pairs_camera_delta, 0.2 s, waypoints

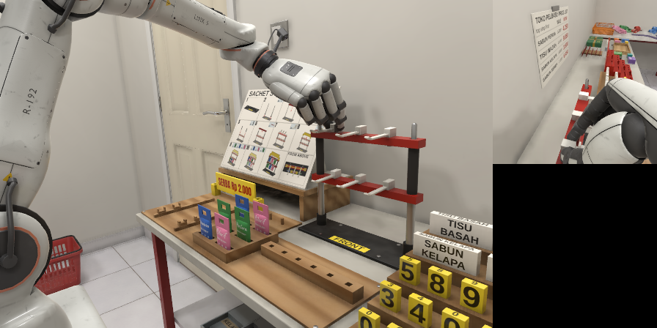R 202 -95 826, 52 72 45, 55 11 -82, 1, tips 22 51 177, 23 82 178, 9 64 89, -14 61 79, -31 60 72. Base. Camera 376, -7 -97 -22

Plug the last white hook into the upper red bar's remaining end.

position x=+0 y=+0 z=+0 grip=-1 thumb thumb_x=+0 thumb_y=+0 thumb_z=-1 index index_x=+0 index_y=+0 index_z=-1 middle middle_x=+0 middle_y=+0 middle_z=+0 ring ring_x=+0 ring_y=+0 ring_z=+0 little little_x=+1 little_y=+0 little_z=+0
